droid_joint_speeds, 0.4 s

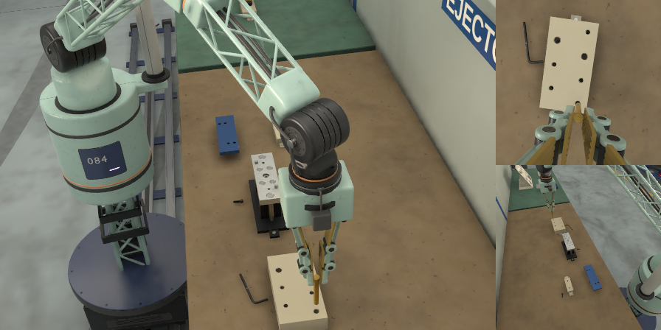R joints -25 51 68 0 61 33, 911 408 1021, 1 0 -100, 14 99 0, 13. Torso joints 145. Base. Camera 1678 143 1944, -77 15 -62, 25 97 -7

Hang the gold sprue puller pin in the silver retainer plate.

[-0.07, -0.31, 0.37, 0.00, -0.06, 0.07, 0.96, 0.000, 0.000, 0.000, 0.000]
